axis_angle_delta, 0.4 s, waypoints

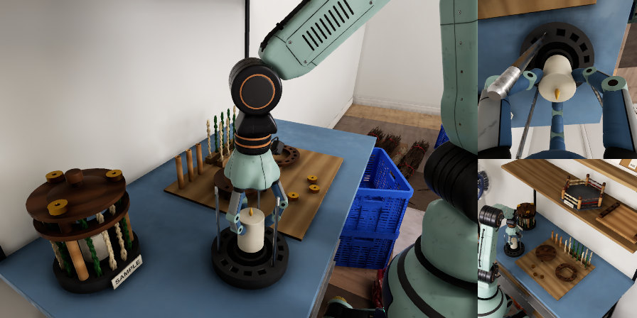R 299 175 904, 0 0 -100, -81 58 0, 45, tips 0 -31 146, 26 15 145, -27 16 146. Base. Camera 103 558 1258, 44 -77 -47, -87 -50 0

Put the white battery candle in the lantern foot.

position: 0.1 0.1 -2.1; rotation: 0.46 -0.89 -0.02 0.5; gripper: 3.1; thumb: 0.0 2.1 -0.8; index: -2.5 -1.5 -1.2; middle: 2.6 -1.5 -1.3
base: 0.0 0.0 0.0
